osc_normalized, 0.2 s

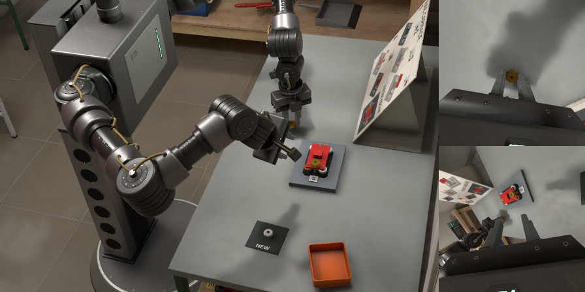R 575 -161 205, 16 61 -77, -17 -75 -63, 40. L 508 127 27, 0 0 -100, 80 60 0, 25. Base. Camera 909 -1240 1268, -32 66 -68, 93 34 -10

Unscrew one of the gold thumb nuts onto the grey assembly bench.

[0.060, 0.133, -0.146, -0.144, 0.286, -0.373, 0.27, 0.003, 0.003, -0.046, 0.000, 0.000, -0.006, 0.62, 0.000, 0.000, 0.000]
